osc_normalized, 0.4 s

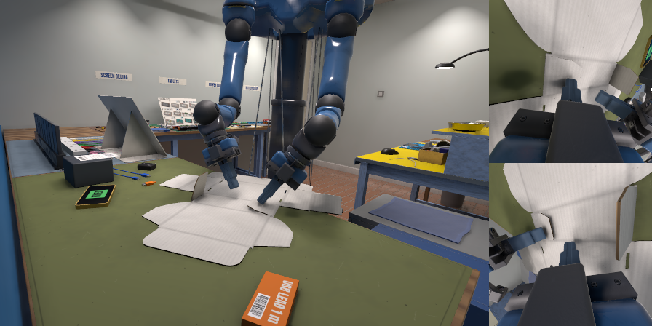R 600 -28 41, 20 48 -85, 1 -87 -49, 0. L 631 66 25, 14 -55 -82, 0 -83 56, 0. Base. Camera 1262 208 272, -93 -29 -23, -31 95 4

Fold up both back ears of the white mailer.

[-0.470, -0.047, 0.022, -0.195, -0.135, -0.059, 0.99, -0.108, -0.098, 0.123, 0.296, -0.028, -0.002, 1.00, 0.000, 0.000, 0.000]
